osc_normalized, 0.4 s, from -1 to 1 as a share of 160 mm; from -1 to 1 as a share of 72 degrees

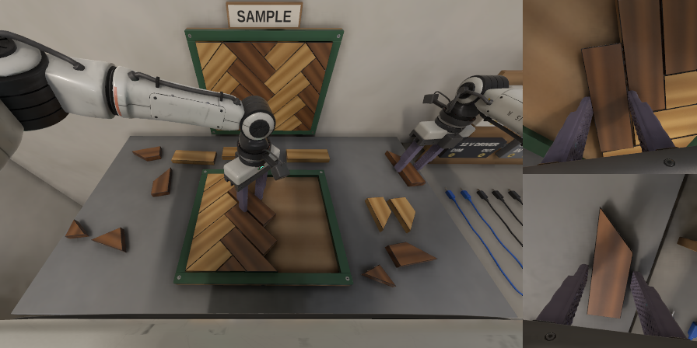R 552 -489 28, 0 1 -100, 10 -99 -1, 59. L 414 28 42, -7 7 -100, -70 71 10, 49. Base. Head 0 52. Camera 146 0 499, 62 0 -78, 0 -100 0

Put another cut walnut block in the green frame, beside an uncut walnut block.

[-0.001, 0.000, 0.005, 0.000, 0.000, 0.000, 0.39, 0.000, 0.004, -0.003, 0.000, 0.003, 0.000, 0.01, 0.000, 0.000, 0.000, 0.000, 0.000]
